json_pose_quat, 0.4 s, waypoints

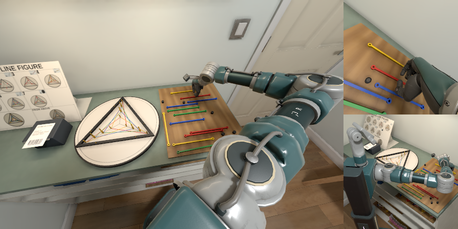R 393 -551 35, -6 4 -100, 79 -61 -7, 5, tips 18 32 106, 18 62 108, 6 44 75, -10 40 66, -21 39 59. Base. Head -45 51. Camera 104 -60 519, 44 -44 -78, -71 -71 0
{"arm": {"position": [0.393, -0.551, 0.035], "rotation": [0.033, -0.898, -0.439, 0.017], "gripper": 0.005, "thumb": [0.018, 0.032, 0.106], "index": [0.018, 0.062, 0.108], "middle": [0.006, 0.044, 0.075], "ring": [-0.010, 0.040, 0.066], "little": [-0.021, 0.039, 0.059]}, "base": [0.000, 0.000, 0.000], "head": [-0.784, 0.892]}

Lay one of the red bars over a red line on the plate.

{"arm": {"position": [0.388, -0.564, 0.031], "rotation": [0.034, -0.904, -0.426, 0.018], "thumb": [0.017, 0.032, 0.107], "index": [0.018, 0.061, 0.108], "ring": [-0.010, 0.040, 0.067]}, "head": [-0.782, 0.891]}
